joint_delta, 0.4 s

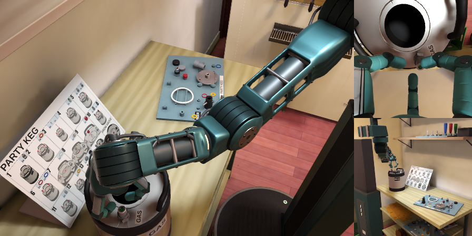R joints -47 60 53 -43 -110 -104, 514 366 1079, 0 -1 -100, -70 71 -1, 29, tips 0 -22 136, 20 12 136, -19 11 136. Torso joints 743. Base. Camera 321 665 1705, 14 -67 -73, -98 -20 0

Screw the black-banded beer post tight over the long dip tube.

R607434660485462398499t500500500i500500500m500500500 B500500500
